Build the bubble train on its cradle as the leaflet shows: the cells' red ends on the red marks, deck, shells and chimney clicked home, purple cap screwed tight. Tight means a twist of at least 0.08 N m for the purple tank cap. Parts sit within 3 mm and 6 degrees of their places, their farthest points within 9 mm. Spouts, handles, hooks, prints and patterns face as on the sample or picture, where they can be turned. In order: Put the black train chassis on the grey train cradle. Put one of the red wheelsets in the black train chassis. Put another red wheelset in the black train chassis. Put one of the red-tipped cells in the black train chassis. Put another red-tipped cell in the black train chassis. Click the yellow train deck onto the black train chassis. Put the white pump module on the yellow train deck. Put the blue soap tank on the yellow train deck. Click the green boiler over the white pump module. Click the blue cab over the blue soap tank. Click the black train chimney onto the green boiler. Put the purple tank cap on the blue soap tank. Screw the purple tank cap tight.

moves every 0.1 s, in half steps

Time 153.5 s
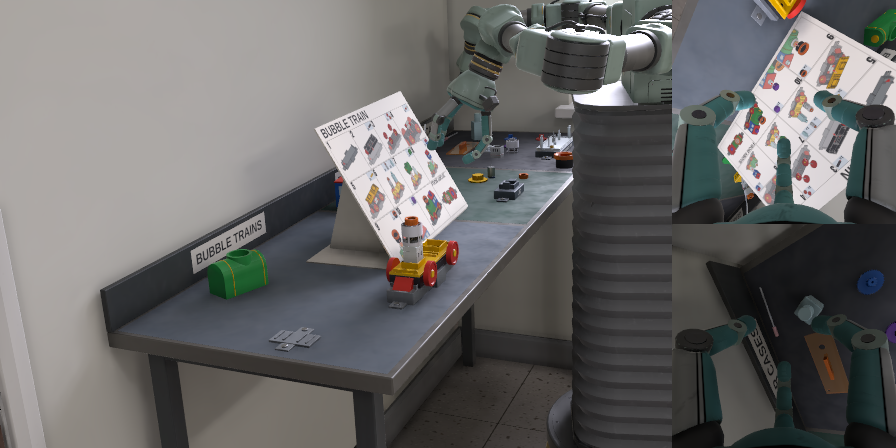C517 R593612905494592538515539409067t500458646i536521646m464521646e662555854 L547596660454589501435467432071t500544647i537478647m463478646e591550591

hold
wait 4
R502494496
hold
hold
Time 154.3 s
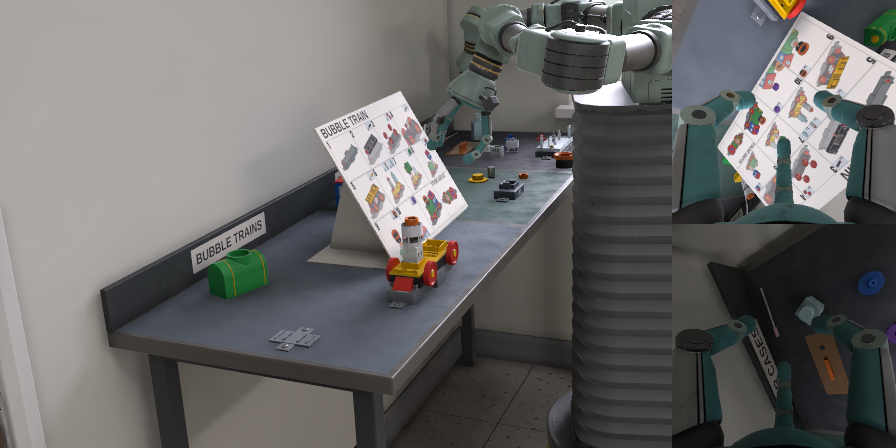C517 R593611905494592539515539409067t500458646i536521646m464521646e662555854 L547596660454589501435467432071t500544647i537478647m463478646e591550591

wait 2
R508506500500502500500
R518516500
R530534501
R538546501500504502500
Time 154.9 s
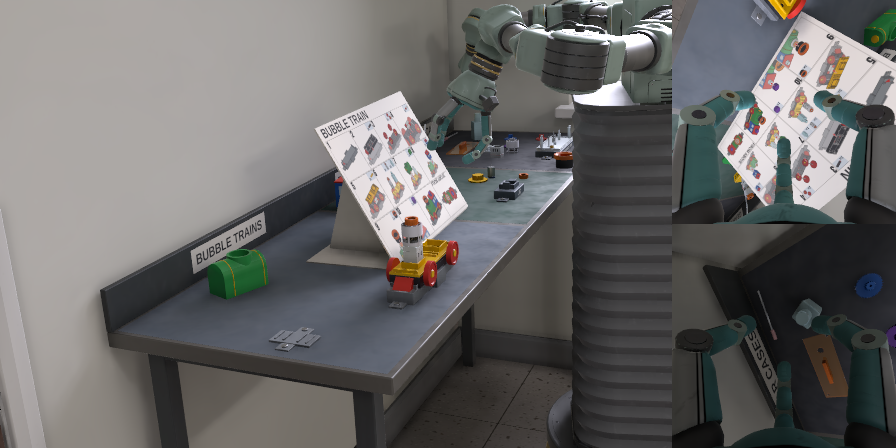C517 R594613905494592539515539409067t500458646i536521646m464521646e663555855 L547596660454589501435467432071t500544647i537478647m463478646e591550591

R534556501
R524558500
R512560498
R506560498
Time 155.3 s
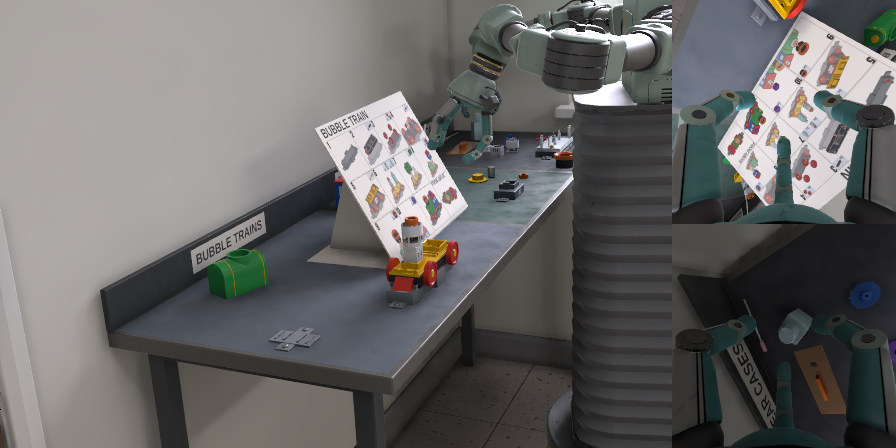C517 R599623905494592539513539409067t500458646i536521646m464521646e667558855 L547596660454589501435467432071t500544647i537478647m463478646e591550591

R502558498
R502552498
R502542498
R502532498
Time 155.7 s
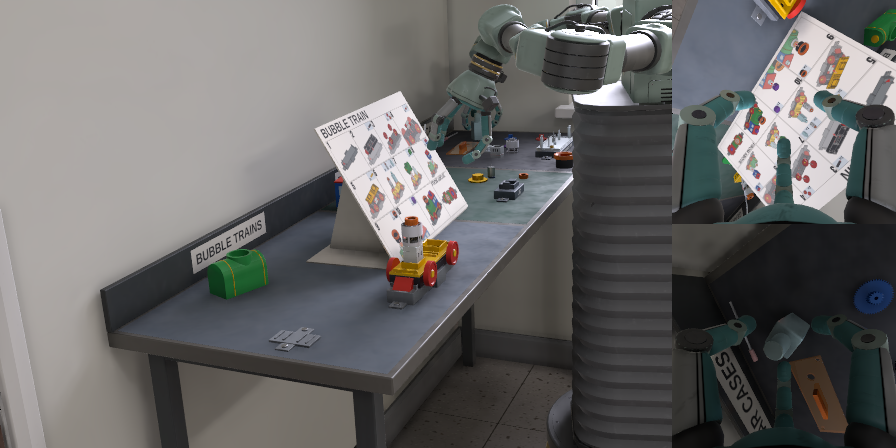C517 R599632906494592539513539409067t500458646i536521646m464521646e665561855 L547596660454589501435467432071t500544647i537478647m463478646e591550591

hold
R502508498
hold
hold
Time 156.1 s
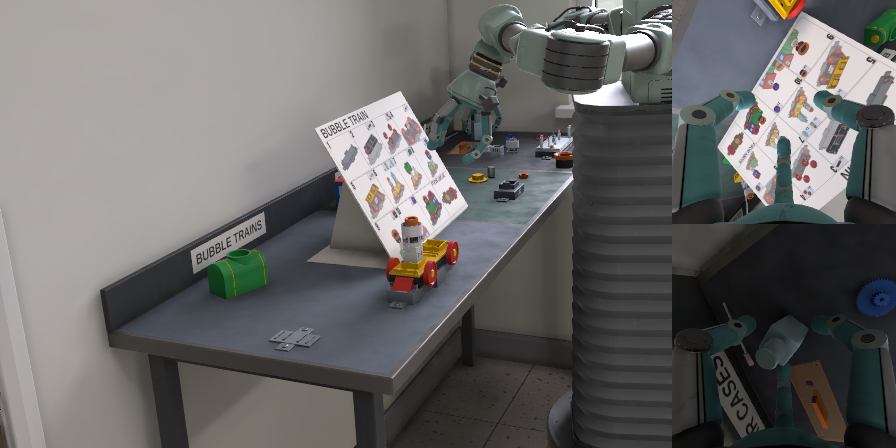C517 R599635906494592539513539409067t500458646i536521646m464521646e665562854 L547596660454589501435467432071t500544647i537478647m463478646e591550591

hold
Rt500504500i497498500m503498500
R500498498t500512500i490494500m510494500
Rt500512500
Rt500512500i490494500m510494500
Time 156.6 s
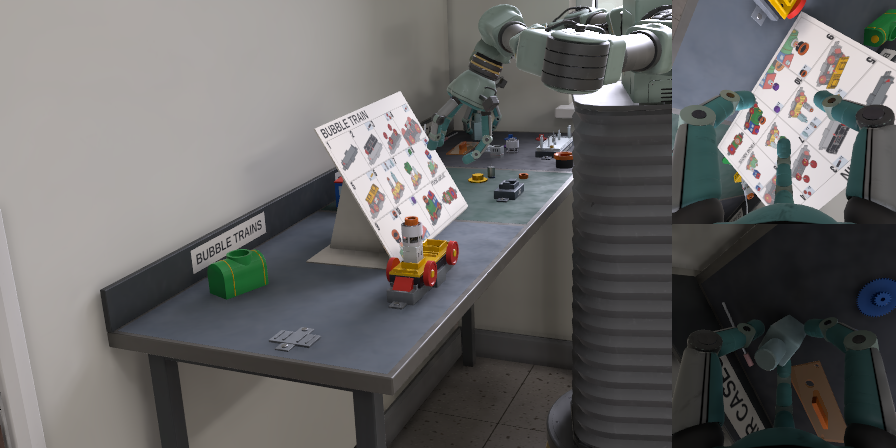C517 R599636906494592539513539409047t500469647i528516646m472516646e665563854 L547596660454589501435467432071t500544647i537478647m463478646e591550591

Rt500505500i496498500m504498500
Rt500506498i492496498m507496498
Rt500514495i483490493m517490493
R502496498t500521491i474485486m525485486
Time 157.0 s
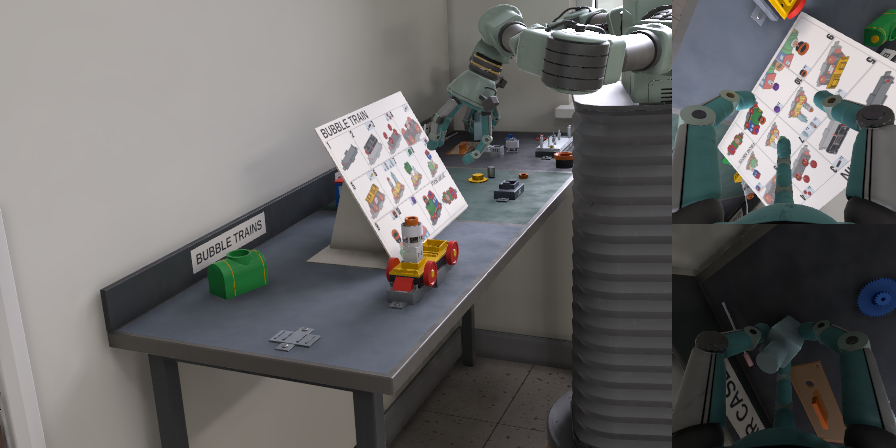C517 R599636906494592539513539409034t500476645i523513646m478513646e665563854 L547596660454589501435467432071t500544647i537478647m463478646e591550591

Ri475486486m525486486
R502494498
R502482498
R502464496500498500500
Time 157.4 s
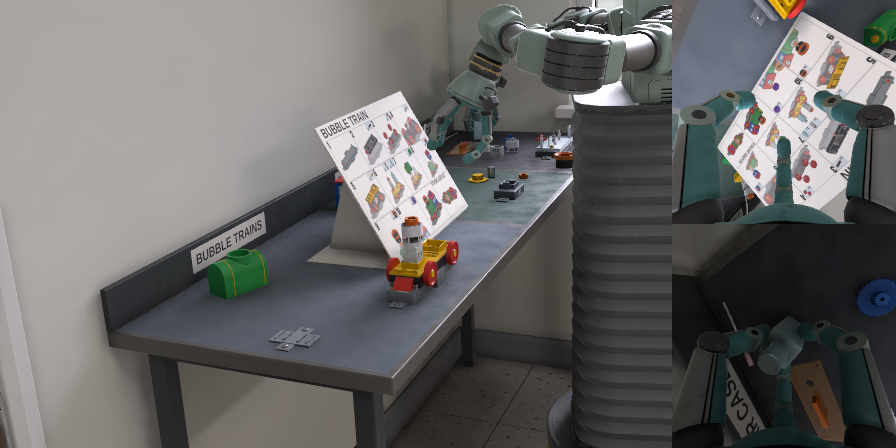C517 R599635906494592539513539409033t500477645i522512645m478512645e665562854 L547596660454589501435467432071t500544647i537478647m463478646e591550591

R504440484500494500500
R507420466502488500500
R513410432504472502500
R520412396508456504500
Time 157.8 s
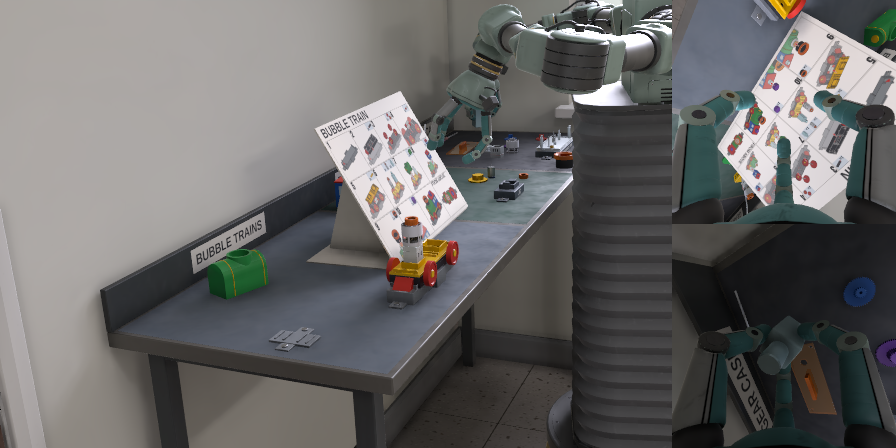C517 R599625901491592539518540410033t500477645i522512645m478512645e670559855 L547596660454589501435467432071t500544647i537478647m463478646e591550591

R526424367512444504500
R527436353514440504500
R525450357514444502500
R522462374512454502500
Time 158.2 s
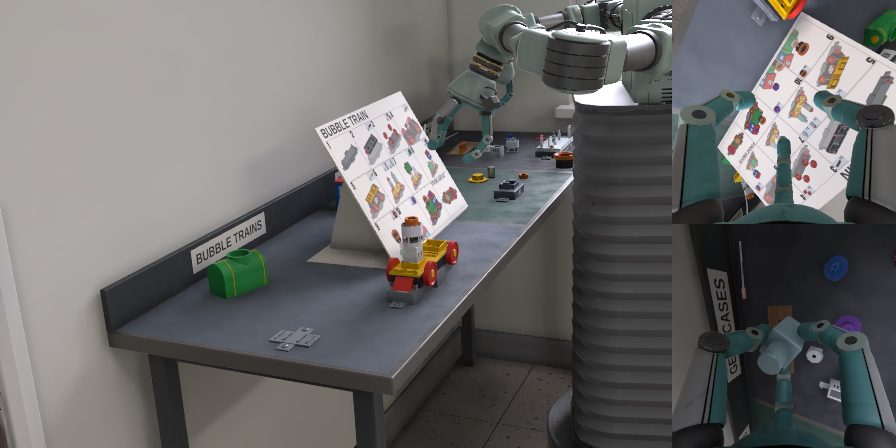C517 R603614878476588541546547425033t500477645i522512645m478512645e686555855 L547596660454589501435467432071t500544647i537478647m463478646e591550591

R516474400508470500500i475487486m525488487
R513484428504482500500
R507490456
hold
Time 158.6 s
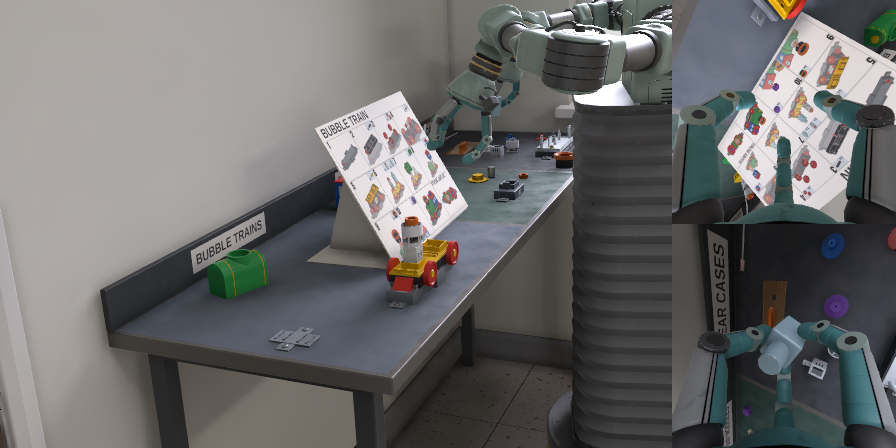C517 R604611867472587541553549431033t500477645i522512645m478513645e690555854 L547596660454589501435467432071t500544647i537478647m463478646e591550591

hold
hold
hold
hold
B501504499
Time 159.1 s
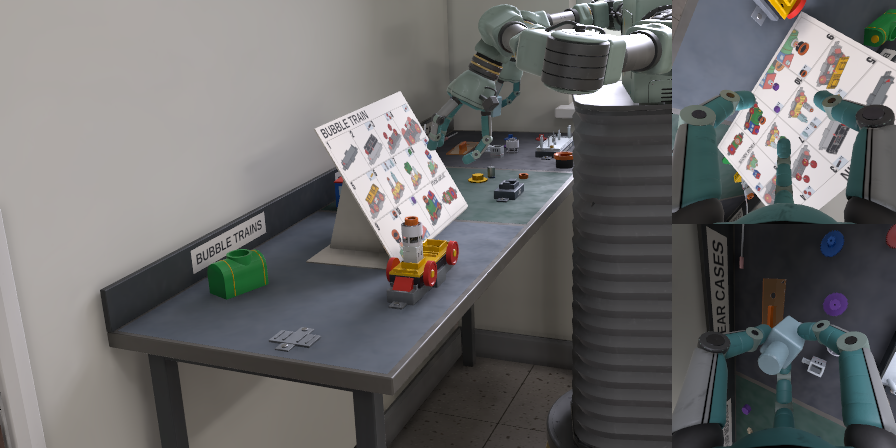C517 R604611866472587540554549431033t500477645i522512645m478513645e691555854 L547596660454589501435467432071t500544647i537478647m463478646e591550591

B502512497
B503521494
B505529492
R500492490i474488486 B507537490
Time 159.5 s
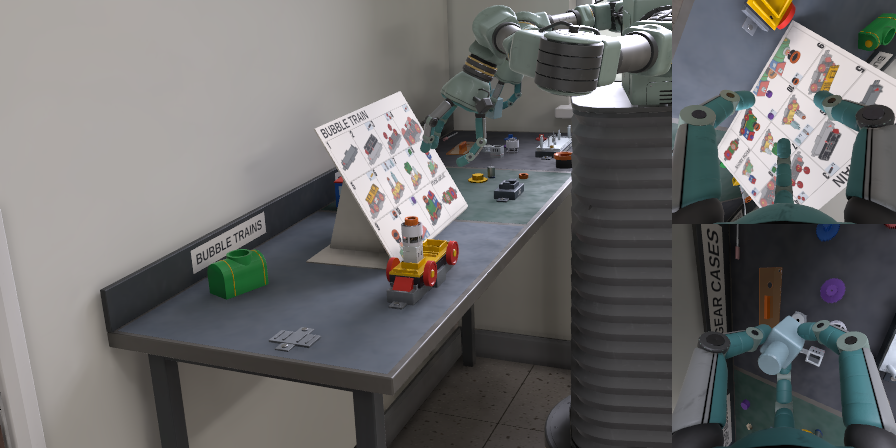C517 R604611859472587541552549430033t500477645i522512645m478513645e689555847 L543596653454589502433467433071t500544647i537478647m463478646e587551585

B508544488
B509550485
B510555484
Rm526488486 B511560483
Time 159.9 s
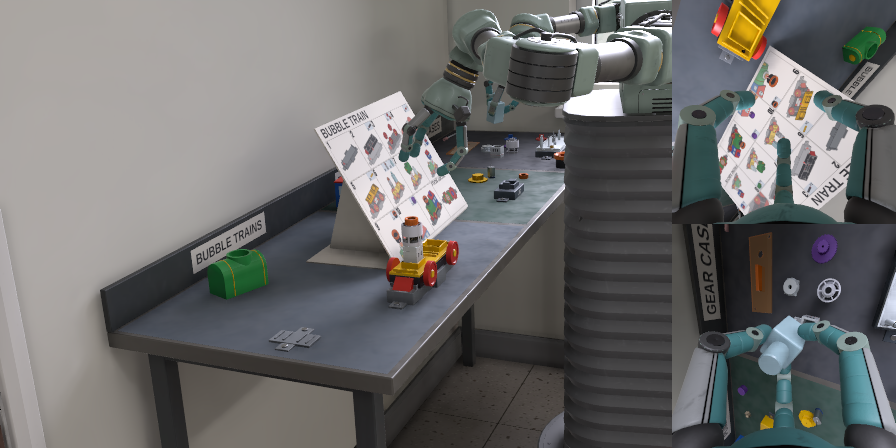C517 R602611841474587542549549428033t500478645i522513646m478513645e687555826 L531596638454589504431467436071t500544647i537478647m463478646e573551569

B512564482
B513567481
B513569480
B513570480
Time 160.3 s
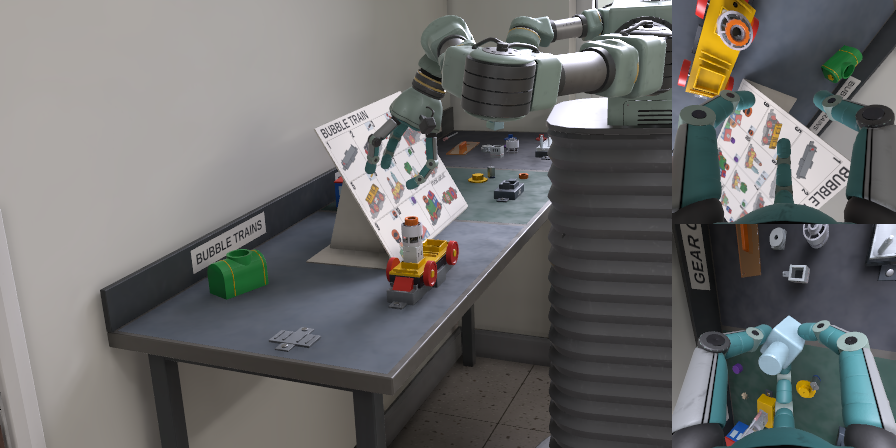C517 R598611817477587543545549425033t500478645i522513646m478513645e682555799 L516596619454589507427467440071t500544647i537478647m463478646e553551548

B513569480
B513568481
B513566481
B512562482
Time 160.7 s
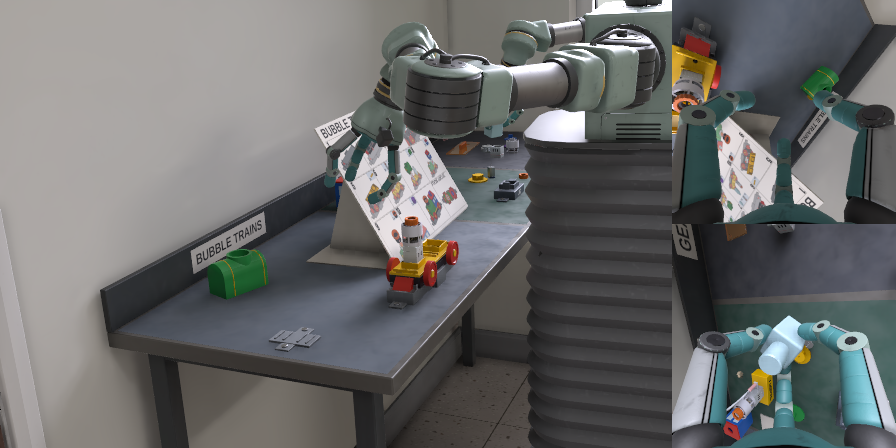C517 R592611794479587545540549423033t500478645i522513646m478513645e675555770 L499596602455589510424467445071t500544647i537478647m463478646e532550529

B511558484
B509553485
B508547487
B507539489
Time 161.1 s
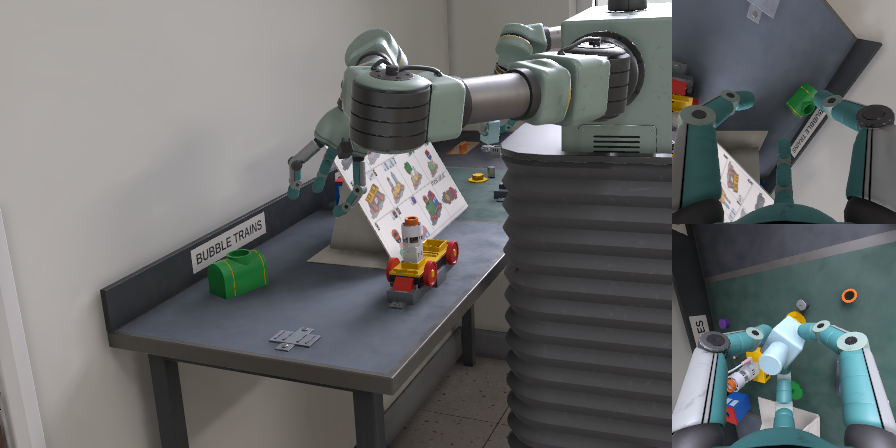C517 R587611778481587546537549421033t500478645i522513646m478513645e669555748 L487596589455589511421467448071t500544647i537478647m463478646e515550513

Rt500516493m526489486 B506532491
B505525493
B503517495
Ri473488485 B501508497
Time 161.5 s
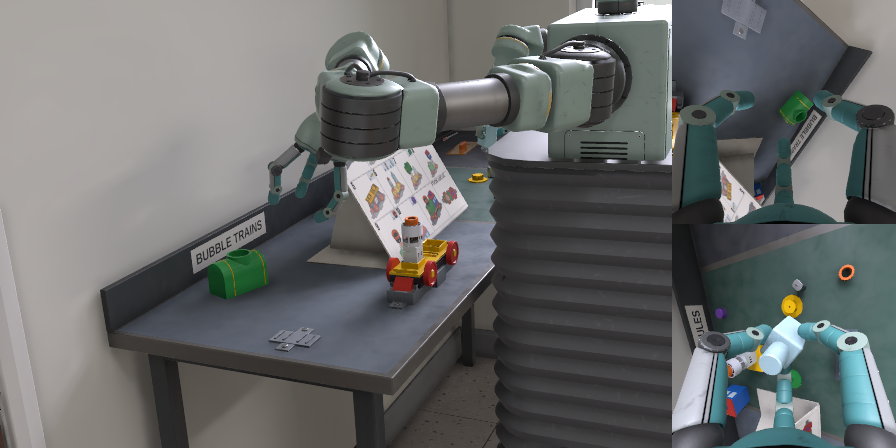C517 R584611770482587546536549421033t500478645i522513646m478513645e666555738 L479596583456589512420467449071t500544647i537478647m463478646e506550507

hold
hold
hold
hold
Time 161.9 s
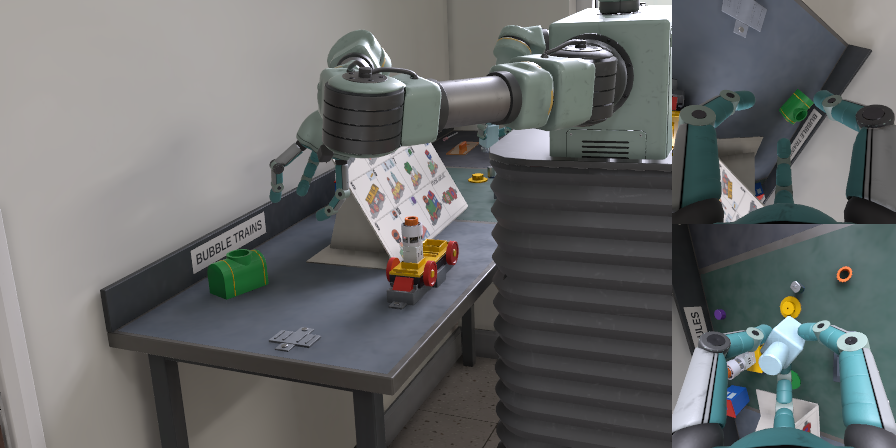C517 R585611770482587546535549420033t500478645i522513645m478513645e666555737 L480595584455589512420467450071t500544647i537478647m463478646e506550506

hold
hold
hold
hold
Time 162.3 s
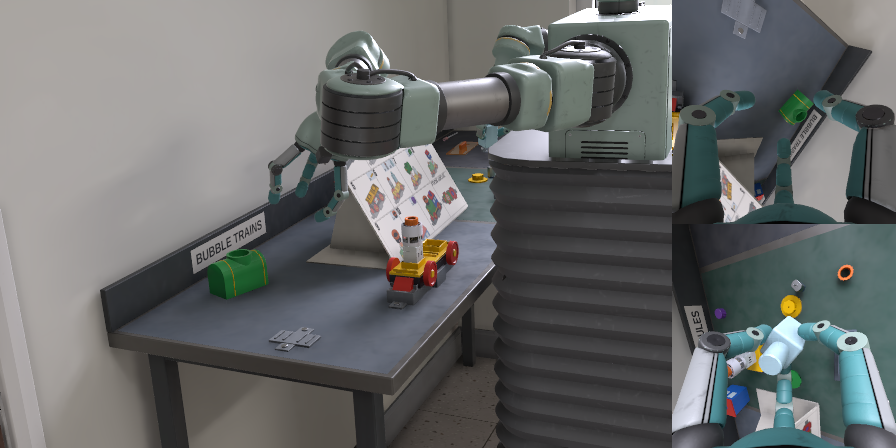C517 R585611770482587546535549420033t500478645i522513645m478513645e665555738 L480596583455589512420467450071t500544647i537478647m463478646e506550506

hold
hold
hold
R496496485
R492496469500498500500
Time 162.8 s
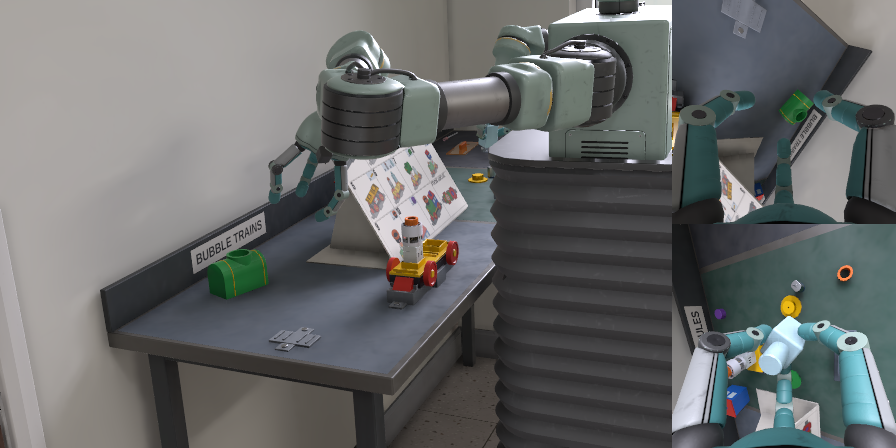C517 R585611770482587546535549420033t500478645i522513645m478513645e665555738 L480596584455589512420467450071t500544647i537478647m463478646e505550506

R483496445499494498500
R475498422497490497500t500515493i473489485m527489486
R466498395496478493500
R457498373493464489500
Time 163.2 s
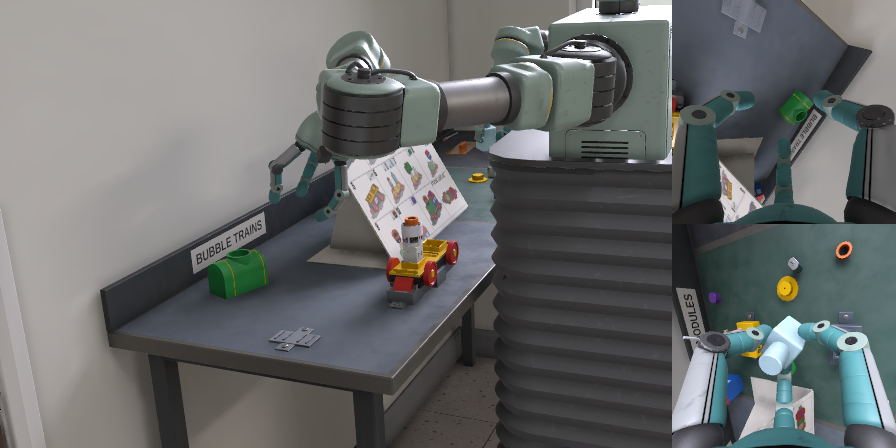C517 R581611759481588544540548422033t500478645i522513645m478513645e662555739 L480596584455589512420467450071t500544647i537478647m463478646e505550506

R451496358494446485500
R449498348492432479500
R448498344491424473500
R447496342488418470500e382500523
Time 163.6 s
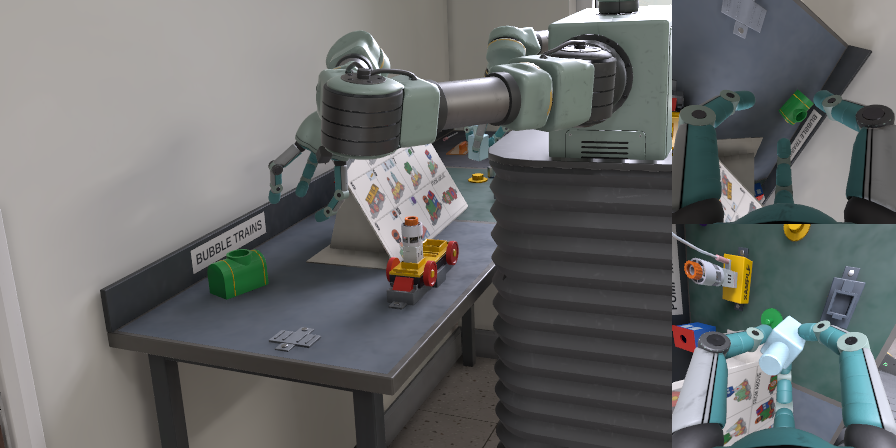C517 R574611739478591536563541435033t500478645i522513645m478513645e651556742 L480596583455589512420467450071t500544647i537478647m463478646e505550506

R447496342485414469500e364494518
R447496342485412469500
R447498342488412470500
R447496342489412474500
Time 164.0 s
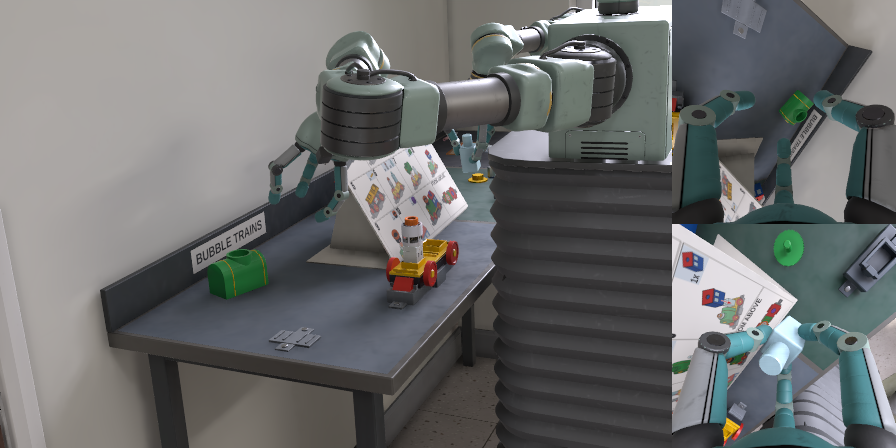C517 R564612711482597517594522474033t500478645i522513645m478513645e629556745 L480596584455589512420467450071t500544647i537478647m463478646e505551506

R447496342492412477500
R447498342495412483500
R447498342499410488500
R447498340500410494500
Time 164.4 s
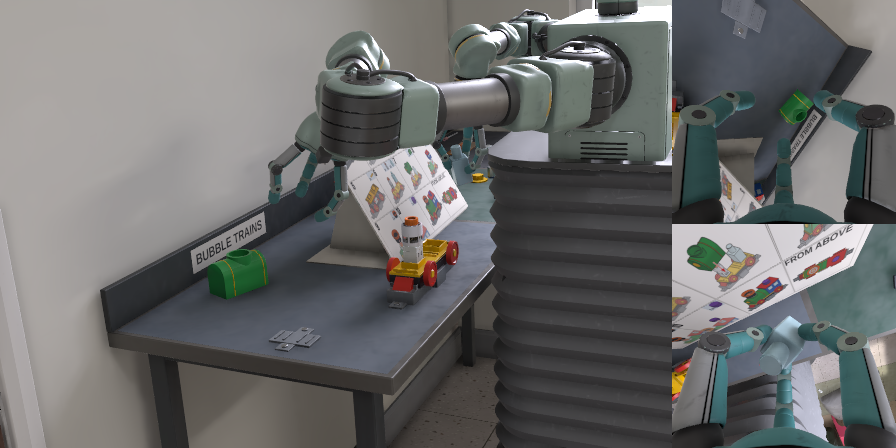C517 R555612686487599507597511521033t500478645i522513645m478513645e602555740 L480596583455589512420467450071t500544647i537478647m463478646e506551506

R449498340501410502500t500514494i472489484m528489485
R449498342500412508500
R452498343490414515500
R451500348478418518500
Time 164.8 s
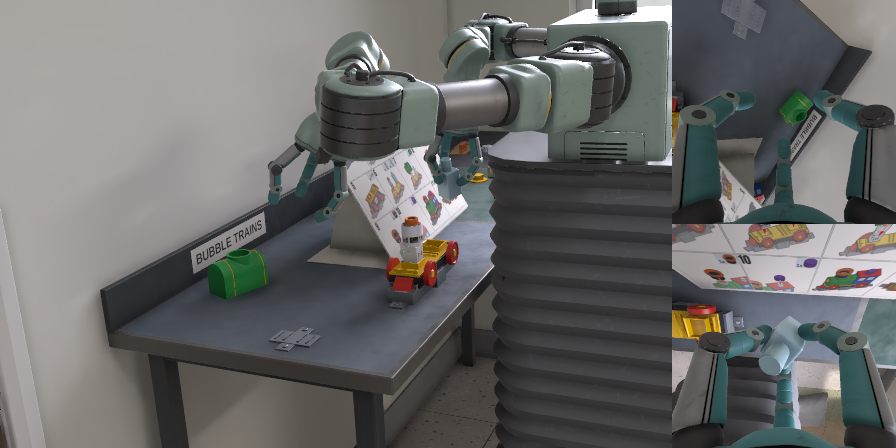C517 R546612661483599500576513564033t500478645i522513645m478513645e577554728 L479596583455589512420467450071t500544647i537478647m463478646e506551506

R452500351465426518500
R454500359460440513500
R458498375463456508500
R463498392469472502500
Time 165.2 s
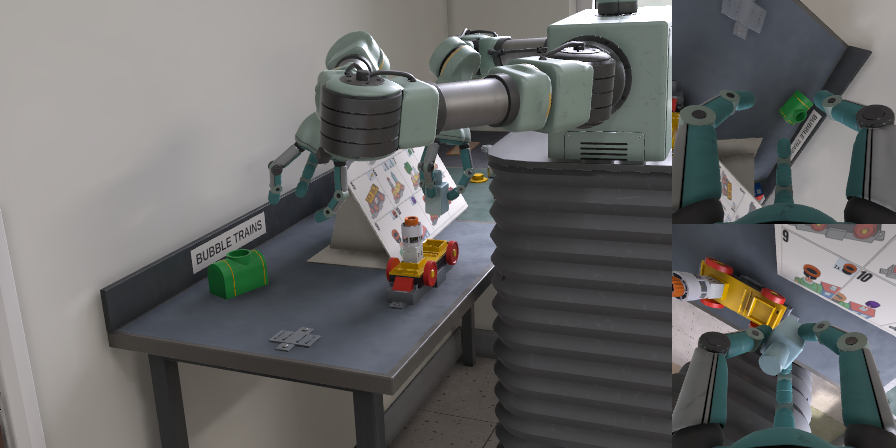C517 R539612638480595476547531582033t500478645i522513645m478513645e567562719 L480596583455589512420467450071t500544647i537478647m463478646e506551506

R471498415480484501500
R479496437487492499500
R490498463
hold
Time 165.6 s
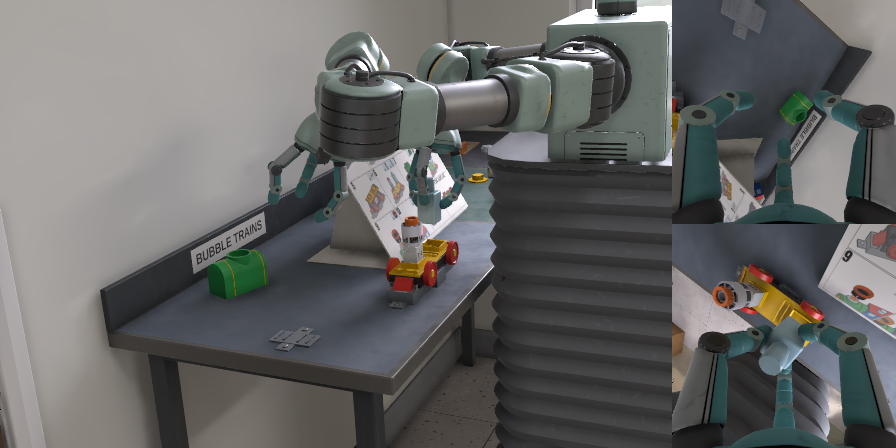C517 R534612626483592466541538583033t500478645i522513645m478513645e562566713 L479596583456589512420467450071t500544647i537478647m463478646e506551506

R501498496
hold
hold
hold
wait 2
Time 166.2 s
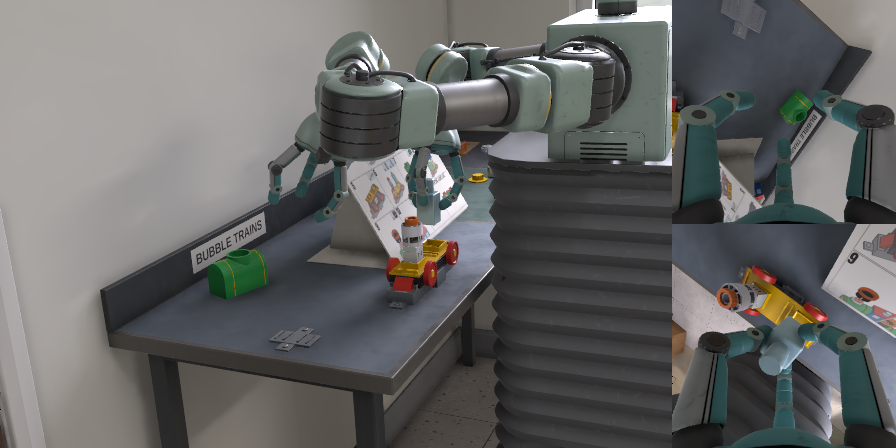C517 R534612625483592465541539582033t500478645i522513645m478513645e561566712 L479596583455589512420467450071t500544647i537478647m463478646e506551506

R505498503
hold
Rt500513495m529490485
R503498503
hold
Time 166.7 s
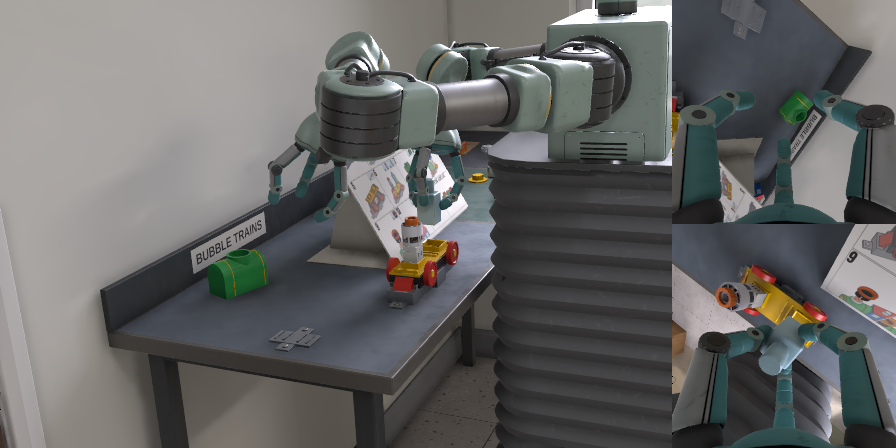C517 R534612625483592465541539582033t500478645i522513645m478513645e562566713 L479596583455589512420467450071t500544647i537478647m463478646e506551506

hold
hold
R501504498504502493500
R499510496509504481500
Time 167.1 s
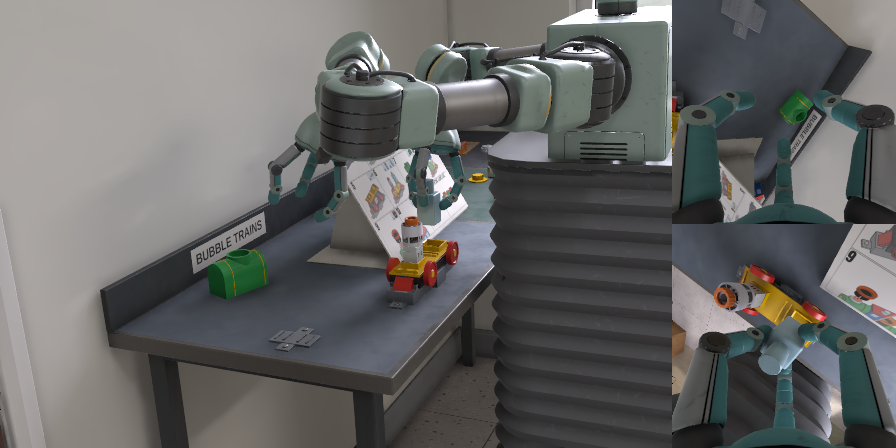C517 R534612625484593466543537583033t500478645i522513645m478514645e561566713 L480596583455589512420467450071t500544647i537478647m463478646e506551506

R496518493514506469500
R494524493518508460500
R494530493520508459500
R496532493519506464500
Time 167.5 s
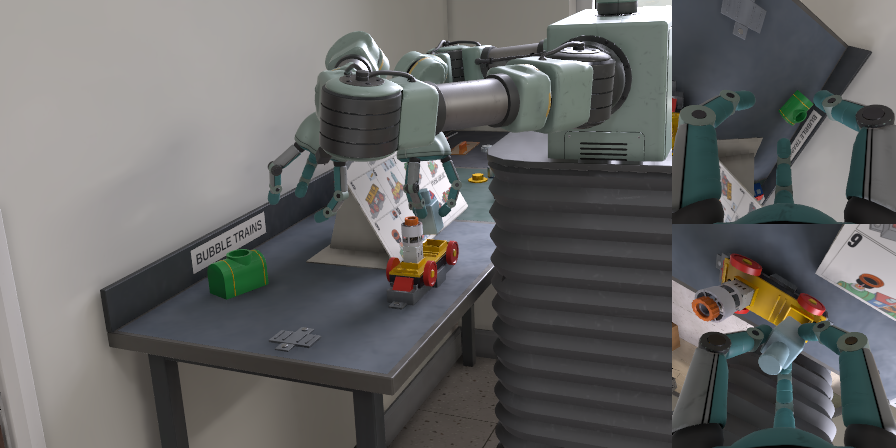C517 R533617624503597476552519583033t500478645i522513645m478514645e556564706 L479596583455589512420467450071t500544647i537478647m463478646e506551506

R499532496514504475500
R499528498
R500520500
R496510499
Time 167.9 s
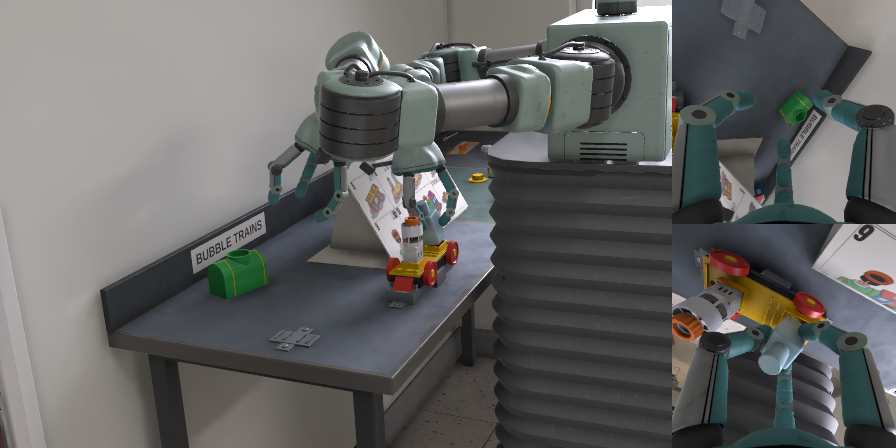C517 R533621624511597480554511583033t500478645i522513645m478514645e553565701 L479596583455589512420467450071t500544647i537478647m463478646e505550506

R493502498499500502500
R493500498499500504500
R500500500495498512500
R507502502493498520500
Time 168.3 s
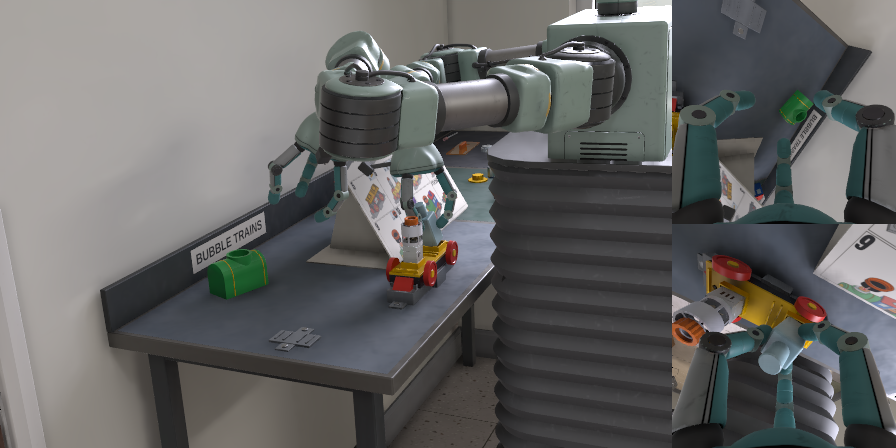C517 R532622624508598479553513584033t500478645i522513646m479514645e553565701 L480596583455589512420467450071t500544647i537478647m463478646e505550506

R512504505491498527500m527490485
R514506505489498530500
R516506506489498530500
R518508506491498527500
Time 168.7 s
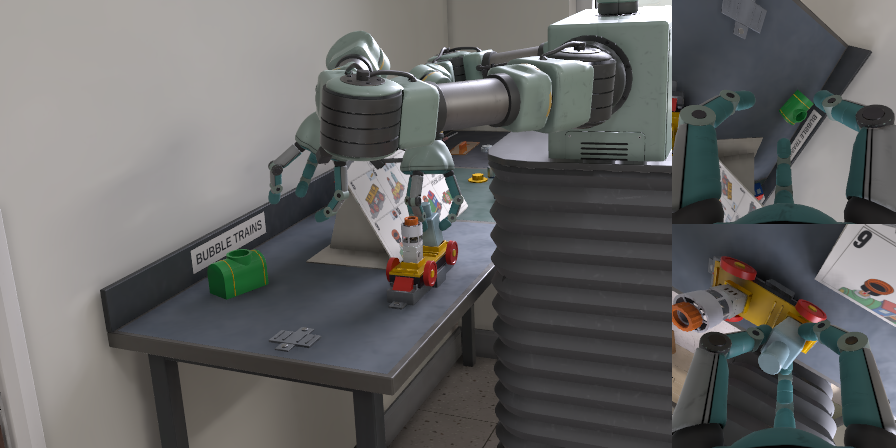C517 R533622624495597475550524583033t500478645i522513645m479514645e556568706 L480596583455589512420467450071t500544647i537478647m463478646e506551506

R516512506492500523500i471490485
R514510505494500518500m528489485
R511508503
hold
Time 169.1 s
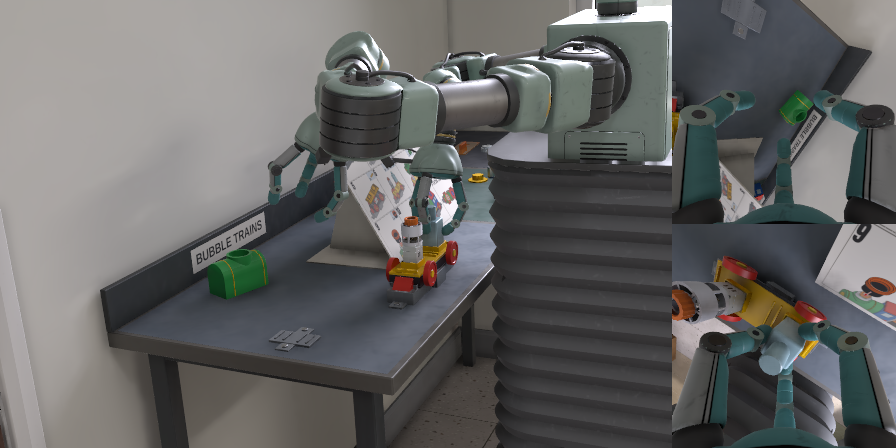C517 R535624625484595472546532583033t500478645i522513646m479514645e560571709 L479596583456589512420467450071t500544647i537478647m463478646e506551506

R506504500
hold
R504502501500500500500
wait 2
Rt500509496i477493489m521491490 L496502509498502501500t500504500i504498500m496498500
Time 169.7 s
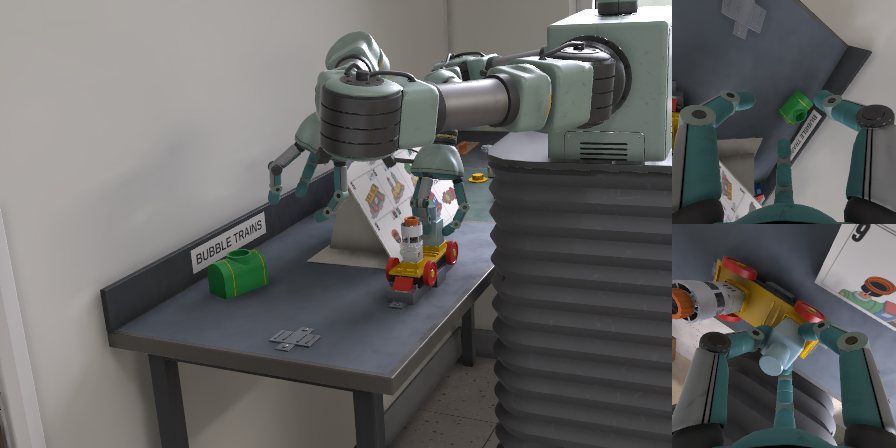C517 R535625625483594471546533583033t500478645i522513645m479514645e560571710 L479596583455589512420467450071t500544647i537478647m462478646e506551506

R504504501t500503499i492498498m508497498 L487506520498506501500t500512500i511493500m489494500
R504502501t500499500i501500500m499500500 L473514536492518500500t500512500i511493500m489494500
Rt500498500i501501500m498501500 L461522548485532498500i508495500m492495500
R504498499t500497500i502502500m498502500 L452528559475550499500
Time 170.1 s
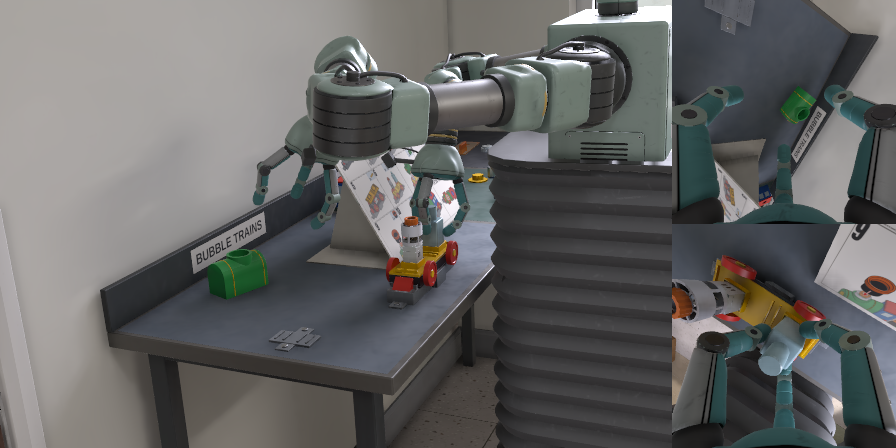C517 R535625625484594472546533583037t500475646i525513646m477514645e560572710 L475599589457590512415465460096t500556647i548472647m452472647e503551510

R504494499t500497500i503503500m497503500 L445530566470566498500
R504480501t500486501i511508501m489507501 L442530569467578499500
R504468501t500482501i515510500m485507501 L441530572467584499500
R504452501i511506500m488505501 L441532572467586499500
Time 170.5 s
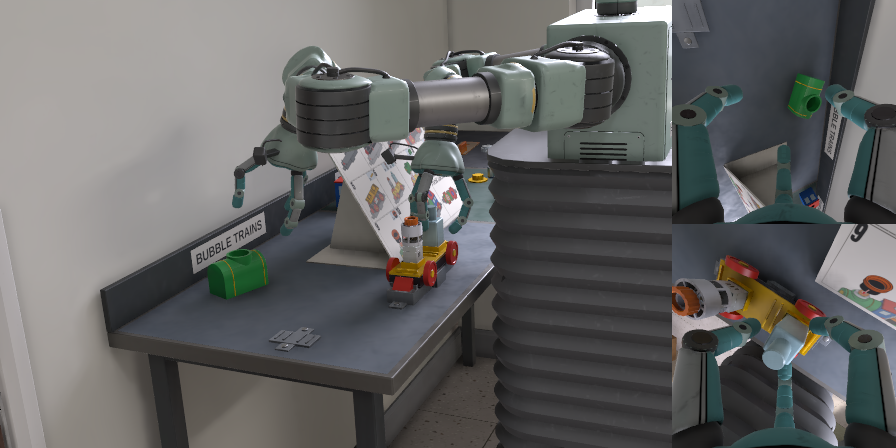C517 R535622625484595472546533583065t500460647i536521646m466521646e560570710 L465604599464593512407463504097t500557647i549471647m451472647e498551521

R502440499t500492500i505503500 L441532572468588498500
R502426499 L440532570470588496500
R502416501m499501500 L440532570472586495500
R503404505 L442530567476576494500
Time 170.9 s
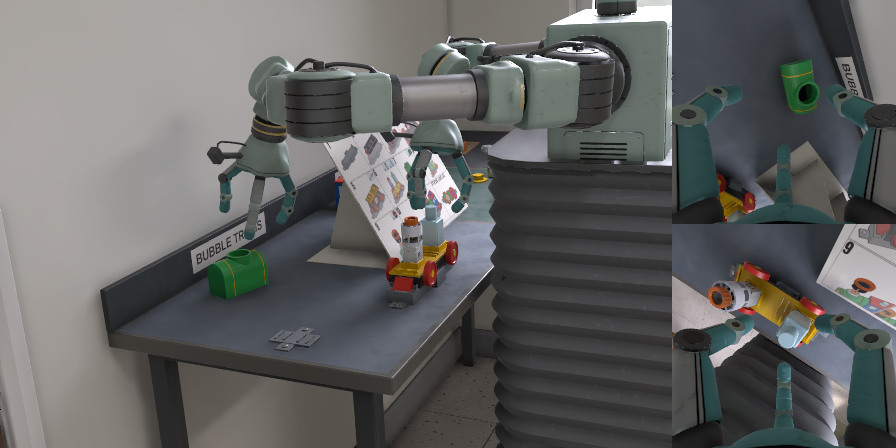C517 R535613625484594472546533582073t500456647i539523646m462522646e559563710 L457609609472595512417470546097t500557647i549471647m451472647e494550534

R506396515502502501500 L447528564482564494500
R512404551510510506500 L456522553489542497500
R517416593518520512500 L468518542493526498500
R523434631527536516500 L482510526
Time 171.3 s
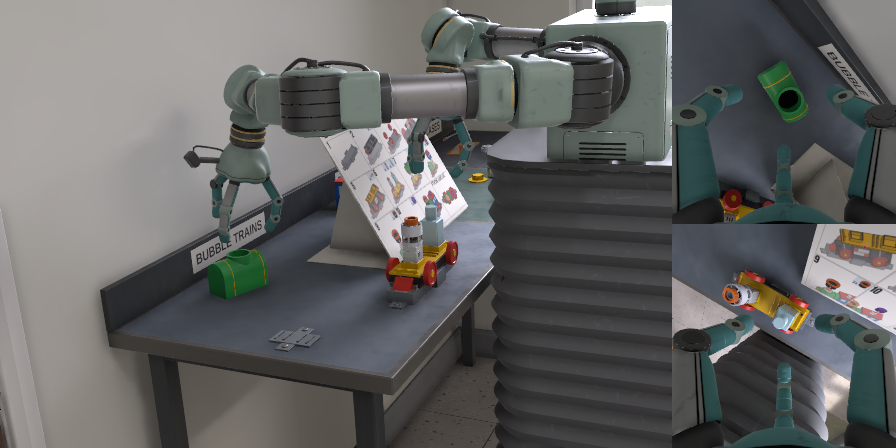C517 R536597634479595478550530581073t500455647i539523646m462522646e561550713 L449614618478597511433477571097t500557647i549471647m451472647e491551547

R526446650532550518500
R527456661529560515500
R526460665522564513500
R525464669513564511500
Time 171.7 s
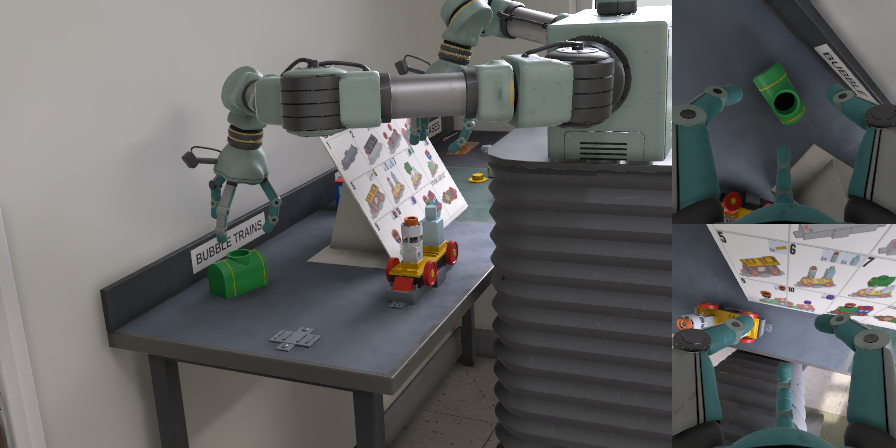C517 R539590660468595500571524566073t500455647i539523646m462523646e575538725 L448615620478597511434477572097t500557647i549471647m451472647e491551549

R525466669507562511500
R525470671503560512500 L502496501
R525472669504560514500
R524474667506558515500
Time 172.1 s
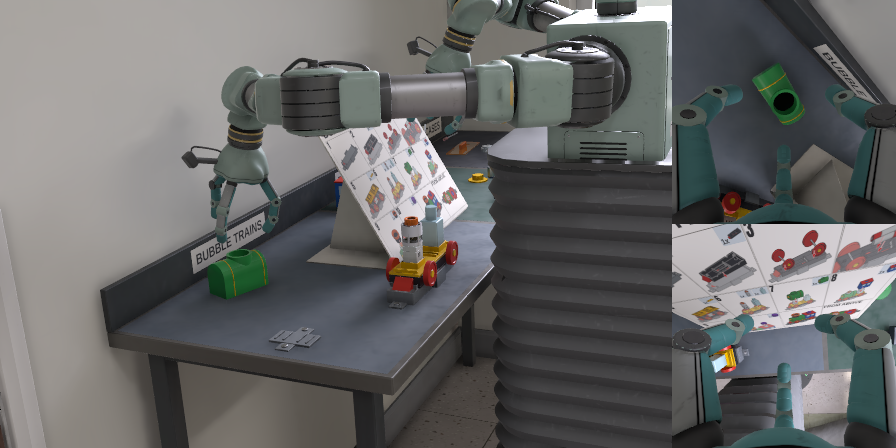C517 R543585687464592514587528540073t500455647i539523646m462523646e598537737 L448615620478597511434477572097t500557647i549471647m451472647e491552549

R525474661510556514500
R521478648509544512500
R518480628508532508500
R514486598505518505500
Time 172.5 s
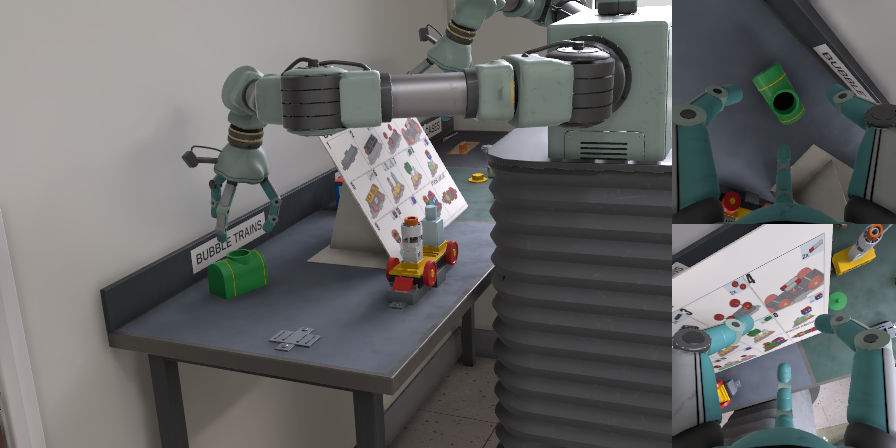C517 R546582710463589526592532520073t500455647i539523646m462523646e617538742 L448615620478597511434477572097t500557647i549471647m451472647e491551549

R510488570
R507492542502504501500
hold
hold
